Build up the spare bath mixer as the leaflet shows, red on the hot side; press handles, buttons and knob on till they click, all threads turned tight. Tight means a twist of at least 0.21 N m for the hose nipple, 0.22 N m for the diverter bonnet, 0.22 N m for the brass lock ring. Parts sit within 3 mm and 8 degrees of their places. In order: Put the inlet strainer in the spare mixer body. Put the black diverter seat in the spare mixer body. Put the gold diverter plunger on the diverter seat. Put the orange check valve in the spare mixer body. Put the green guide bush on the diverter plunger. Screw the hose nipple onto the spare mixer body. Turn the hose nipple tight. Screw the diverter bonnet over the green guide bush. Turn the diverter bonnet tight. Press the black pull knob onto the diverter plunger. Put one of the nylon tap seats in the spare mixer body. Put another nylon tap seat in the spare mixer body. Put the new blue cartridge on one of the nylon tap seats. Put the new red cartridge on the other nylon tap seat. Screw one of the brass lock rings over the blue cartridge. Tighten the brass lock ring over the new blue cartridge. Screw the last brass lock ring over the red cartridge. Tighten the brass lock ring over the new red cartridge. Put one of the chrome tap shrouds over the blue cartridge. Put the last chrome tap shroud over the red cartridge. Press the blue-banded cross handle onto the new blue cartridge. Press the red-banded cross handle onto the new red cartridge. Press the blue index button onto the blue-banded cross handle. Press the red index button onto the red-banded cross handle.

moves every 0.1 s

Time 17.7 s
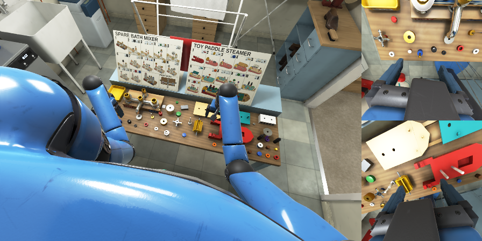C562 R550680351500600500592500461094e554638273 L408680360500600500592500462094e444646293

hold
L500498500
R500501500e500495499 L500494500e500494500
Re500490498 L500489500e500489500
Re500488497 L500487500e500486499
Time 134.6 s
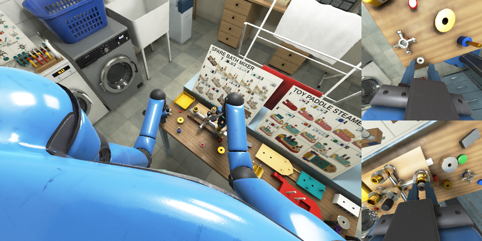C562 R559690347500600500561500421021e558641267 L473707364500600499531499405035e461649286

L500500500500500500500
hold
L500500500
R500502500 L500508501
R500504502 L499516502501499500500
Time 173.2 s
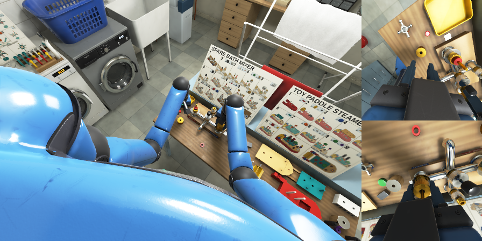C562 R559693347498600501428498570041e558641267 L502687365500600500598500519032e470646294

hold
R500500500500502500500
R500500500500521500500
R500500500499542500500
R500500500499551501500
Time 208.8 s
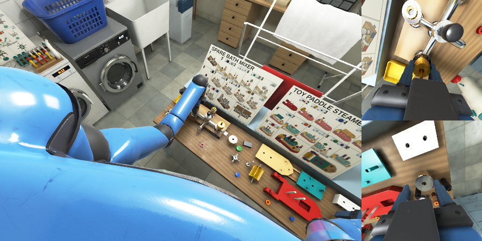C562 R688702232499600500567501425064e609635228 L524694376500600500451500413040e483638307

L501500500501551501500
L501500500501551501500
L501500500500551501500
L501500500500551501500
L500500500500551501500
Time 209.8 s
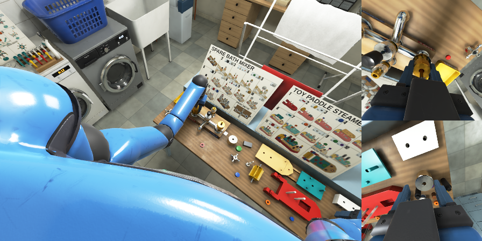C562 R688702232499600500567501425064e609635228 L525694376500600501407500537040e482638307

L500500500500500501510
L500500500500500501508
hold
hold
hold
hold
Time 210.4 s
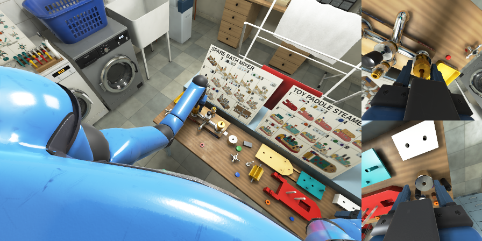C562 R688702232499600500567501425064e609635228 L525694376500600501407499537048e482638307

L499499500500496500500
L499499499500476500500
L500500499500455500500
L500500500500447500500
L500500500500445499500
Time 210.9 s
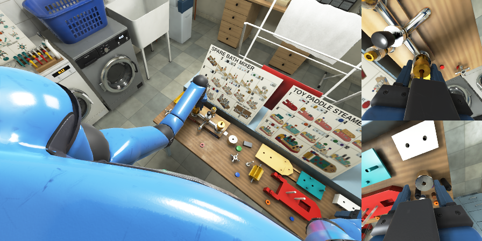C562 R688702232499600500567501425064e609635228 L525694376499600500402499481048e483637308

L500500500500445499500
L500500500500445500500
L500499500500445500500
L500499500500445499500
L500500500500445499500
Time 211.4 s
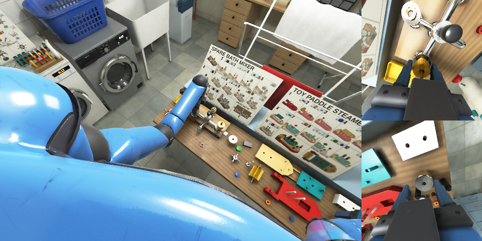C562 R688702232499600500567501425064e609635228 L525694376500600500459500409048e482638308

L500500500500444499500
L500500499500444499500
L500500499499445499500
L500500500499445499500
L500499501500445500500
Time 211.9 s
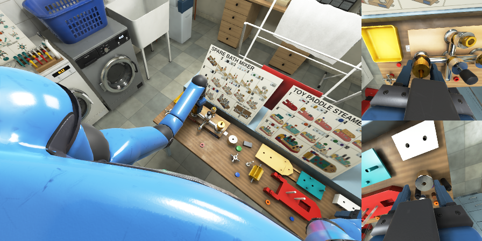C562 R688702232499600500567501425064e609635228 L525694376501600501568500427048e482638307

L500499500500445500500
L500500500500445499500
L499500500500445499500
L499500500500445499500
L500500500500445499500
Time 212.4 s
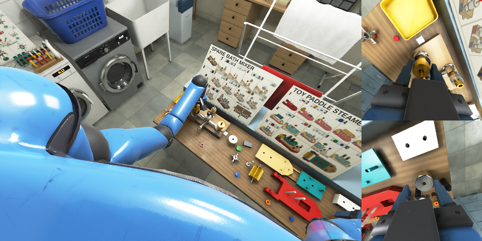C562 R688702232499600500567501425064e609635228 L525694376501600502597499524048e482638307

L500500500499445499500
L500499500499445499500
L500499500500445500500
L500500500500445500500
L499500499500448499500
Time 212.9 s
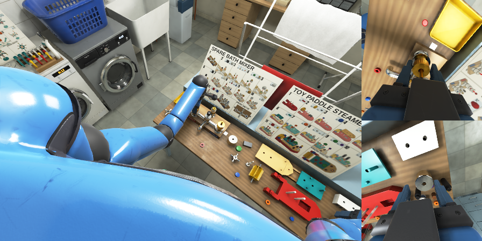C562 R688702232499600500567501425064e609635228 L525694376500600502527498596048e482638307

L499500500500468499500
L500500500500489500500
L500499500
hold
L500500500500501500481
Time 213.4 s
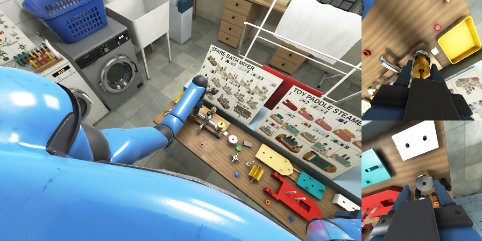C562 R688702232499600500567501425064e609635228 L525694376500600502498498600048e482638307

hold
hold
hold
L499499500501503500500
L499500500501522500500
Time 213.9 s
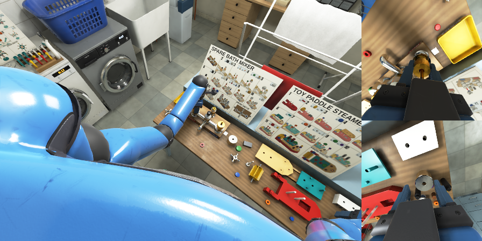C562 R688702232499600500567501425064e609635228 L525694376500600501501499600040e482638307

L500500500501542501500
L500500501501551501500
L500500501501552501500
L500500501501552501500
L500500501501553501500
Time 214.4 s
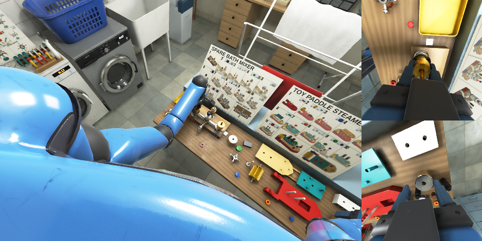C562 R688702232499600500567501425064e609635228 L525694376501600501580499561040e482638307

L500500501501553501500
L500500501501552501500
L500500501501552501500
L500500501501552501500
L500500501501552502500
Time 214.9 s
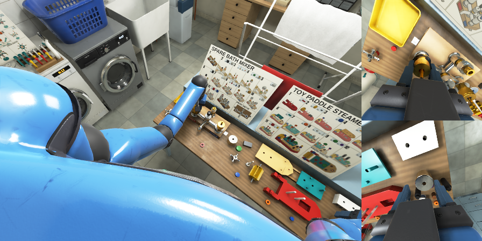C562 R688702232499600500567501425064e609635228 L525694376501600501594499465040e482638307

L501500501501553502500
L501500501501553502500
L501500501501552502500
L501500501501552502500
L501500501501552501500
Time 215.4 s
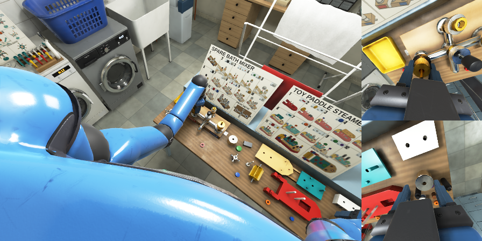C562 R688702232499600500567501425064e609635228 L524694376501600500521500402040e482638308

L501500501502553501500
L501500500502552501500
L501500500502552501500
L501500500502551501500
L501499500501541501500
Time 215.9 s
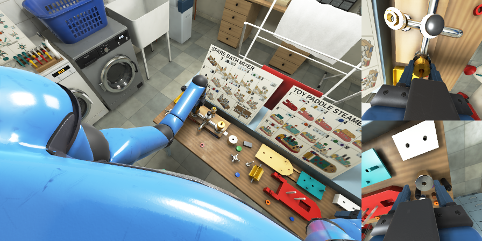C562 R688702232499600500567501425064e609635228 L524694376500600500429500429040e482638307

L501499500501530500500
L501499500501526500500
L501500500501524500500
L501500500501515500500
hold
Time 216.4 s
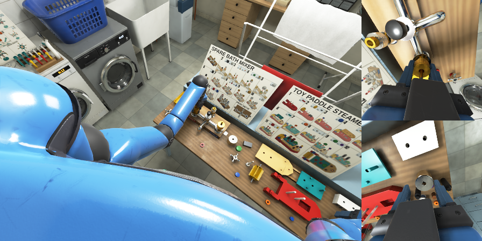C562 R688702232499600500567501425064e609635228 L525694376500600501406500465040e482638307

L500500500500503500500
hold
L500499500500504500500
L500499500500513500500
L500500500500522500500
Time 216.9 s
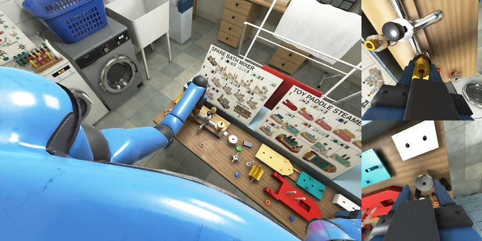C562 R688702232499600500567501425064e609635228 L524694376500600501405500469041e482638307

L500500500500517500500
hold
hold
L500500500500512500500
L500500500500521501500
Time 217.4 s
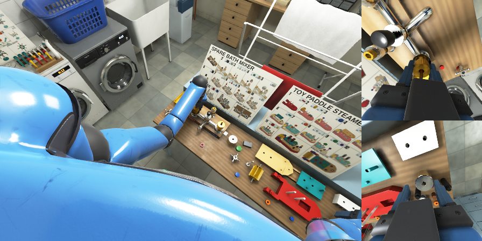C562 R688702232499600500567501425064e609635228 L524694376500600501400500494041e482638307

L500500500500516500500
L500499500500506500500
hold
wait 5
L501498500500501500511
hold
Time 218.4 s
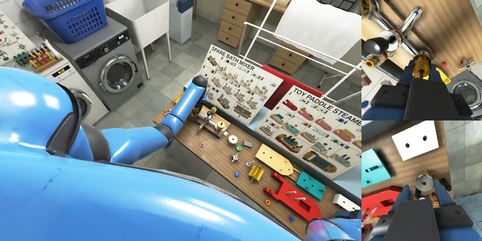C562 R688702232499600500567501425064e609635228 L524694376500600501400500506040e482638307

hold
hold
hold
hold
R501502499 L499495499
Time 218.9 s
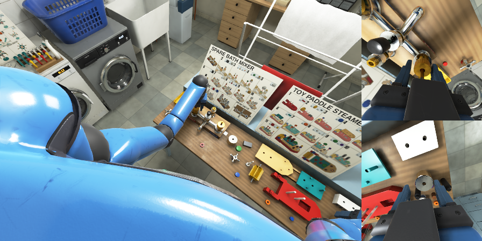C562 R688702232499600500567501425064e609635228 L525694376500600502400500507051e482638307

R503507497500499499500 L499485499498501500500
R504512496500498499500 L497478503498494500500
R502517497 L494475511499482500500
R501518499 L490480515500472500500
R500515500 L487489514500466500500
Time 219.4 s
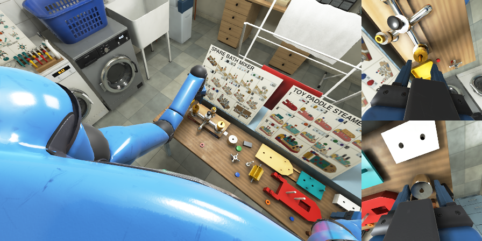C562 R689711230500600500568500427064e611633228 L521683380500600500403500476051e482636311

R499510500 L485497511500464500500
L484502507500464500500
L482505502500464500500
L481507497500465500500
L482507494500470500500
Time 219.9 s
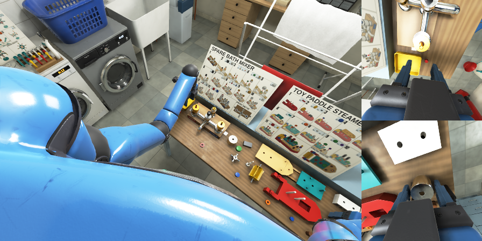C562 R689712230500600500568500427064e612633228 L513684382500600500435500424051e478637311

L486505493500477500500
L492503495500486500500
hold
L499500500499499501500
L500500500
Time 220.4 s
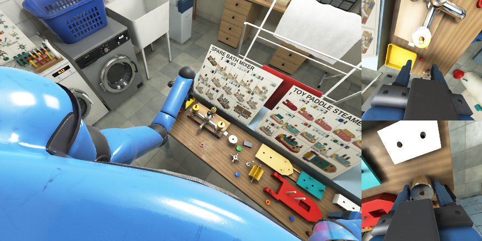C562 R689712230500600500568500427064e612633228 L509686380500600499455499411051e476639308

L500500500500500500500
R500500500500500500482
hold
hold
hold
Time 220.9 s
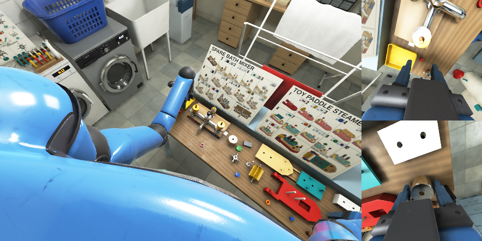C562 R689712230500600500568500427063e612633228 L509686380500600500455500411051e476639309

hold
hold
hold
R500499500500500500494
R500494500
R500484500
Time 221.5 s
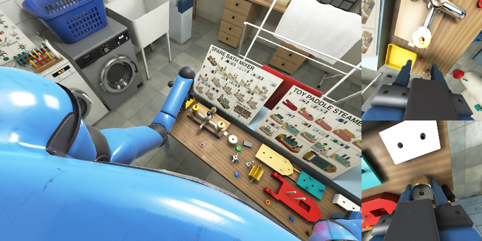C562 R689711230500600500568500427050e611633228 L509686380500600500455500411051e476639308

R499473501
R497462504
R489463514
R478474529
R470484540 L500500500
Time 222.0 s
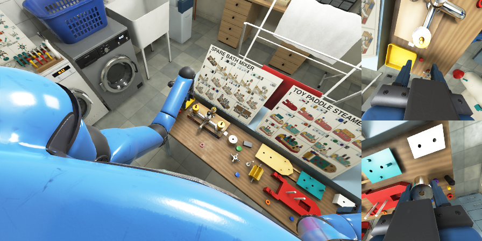C562 R683694240501600500568500427050e604638230 L509686380500600500455500411051e476639309

R467489544
R466493543
R465494543
R465494542
R464495541
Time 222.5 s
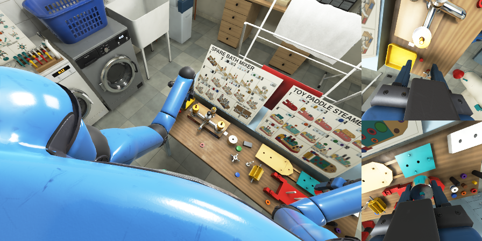C562 R663690263501600500568499427050e590644236 L509686380500600500455500411051e476639308

R463495541
R463494541
R462494540
R462495540
R461495539
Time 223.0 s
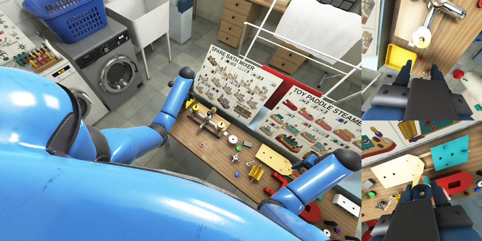C562 R643687285500600500568499427050e579647240 L509686380500600500455500411051e476639308

R461494538
R459494537
R459494536
R459495536
R458494536
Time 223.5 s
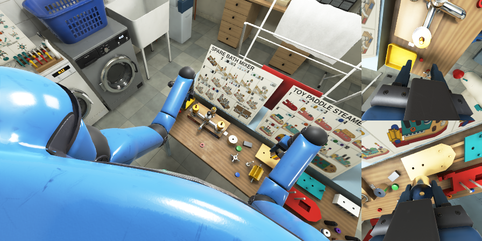C562 R622684303500600500568500427050e573648244 L509686380500600500455500411051e476639308

R458494535
R458494534
R457494534
R456494533
R455494532
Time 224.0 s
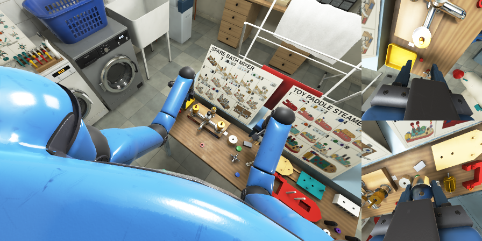C562 R596680324500600500568500427050e568646252 L509686380500600500455500411051e476639308

R455494532
R455493531
R455492530
R455491529
R454490528
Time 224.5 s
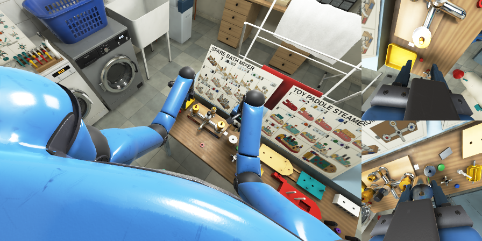C562 R570676340500600500568500427050e562643263 L509686380500600500455500411051e476639308

R460492524
R470496517
R482499510
hold
R499500500
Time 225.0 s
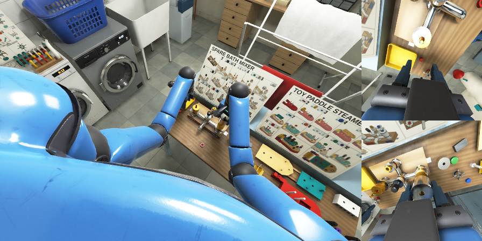C562 R559675347500600500568500427050e558639270 L509686380500600500455500411051e476639308

hold
hold
R500502501
R500505501
R500506501
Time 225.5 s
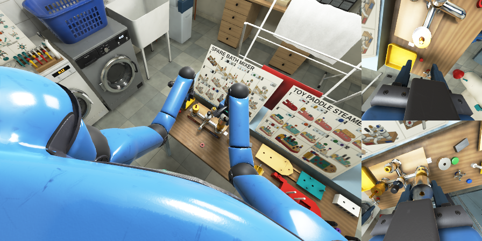C562 R559676347500600500568500427050e558639270 L509686380500600500455500411051e476639308

R500508500
R500512499
R500515499
R500516500
R500516500
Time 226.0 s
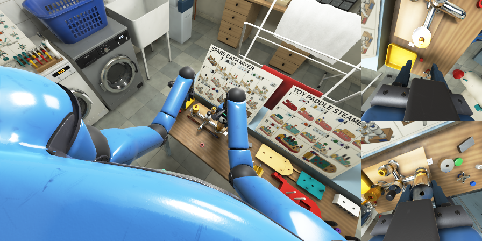C562 R559683347500600500568500427050e558640269 L509686380500600500455500411051e476639308

R500517500
R500517500
R500517500
R500515500
R500511499
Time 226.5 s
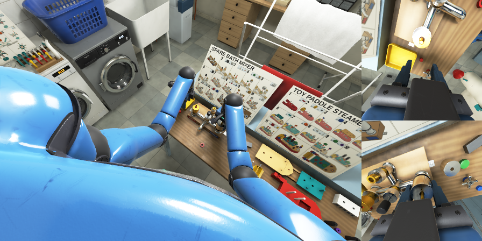C562 R559693347500600500568500427050e558641267 L509686380500600500455500411051e476639308

R500506499
hold
R499500500
hold
R500500500
R500500500500499500510 L500500500500500500512
hold
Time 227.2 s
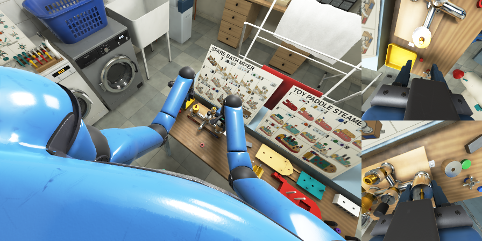C562 R559694347500600500568500427050e558641267 L509686380500600500455500411051e476639308

R500499500
hold
hold
hold
R500498499
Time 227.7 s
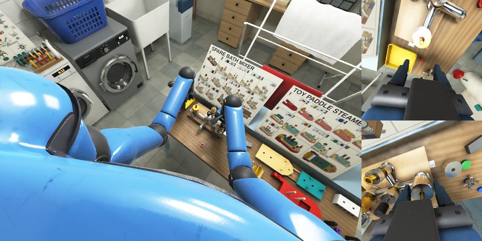C562 R559694347500600500569500427060e558641267 L509686380500600500455500411063e476639308

R500492499
R500485500
R499480499
R497479496
R493486489
